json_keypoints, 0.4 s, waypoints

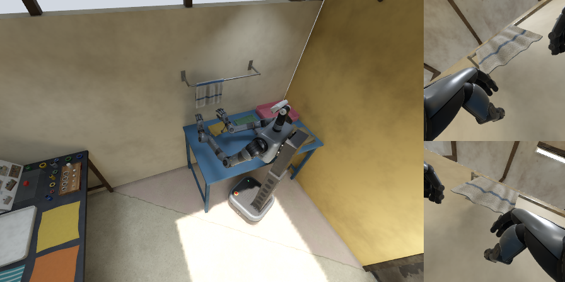R 661 -27 262, 99 -10 -7, 7 0 100, 40, tips 17 19 124, 26 75 125, 6 75 125, -15 76 121. L 734 154 264, 87 -48 -7, -6 3 -100, 40, tips 17 -19 124, 26 -75 124, 6 -75 125, -15 -75 121. Base. Camera -261 1060 1469, 44 -49 -75, -71 -70 5
{"right": {"points": [541.8, -15.5, 270.8, 658.7, -27.1, 232.0, 663.1, -27.2, 291.8], "thumb": [16.5, 18.5, 124.0], "index": [26.1, 75.0, 124.7], "middle": [5.6, 74.9, 125.0], "ring": [-15.2, 75.7, 121.0]}, "left": {"points": [629.2, 211.8, 272.2, 732.4, 155.1, 234.1, 736.0, 153.4, 294.2], "thumb": [17.2, -18.5, 123.5], "index": [26.1, -75.1, 124.4], "middle": [5.6, -75.2, 124.7], "ring": [-15.1, -75.2, 121.2]}, "base": [0.0, 0.0, 0.000]}

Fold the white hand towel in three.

{"right": {"points": [520.1, -2.8, 284.3, 642.5, -14.7, 296.9, 622.2, -12.7, 353.3], "index": [26.6, 75.3, 124.7], "middle": [5.6, 75.0, 125.0], "ring": [-15.5, 75.5, 120.9]}, "left": {"points": [606.5, 219.0, 284.0, 714.6, 160.3, 297.8, 696.1, 170.9, 354.5], "thumb": [17.2, -18.2, 123.6], "index": [26.0, -75.3, 124.4], "middle": [5.6, -75.0, 124.2], "ring": [-15.4, -75.0, 121.2]}}
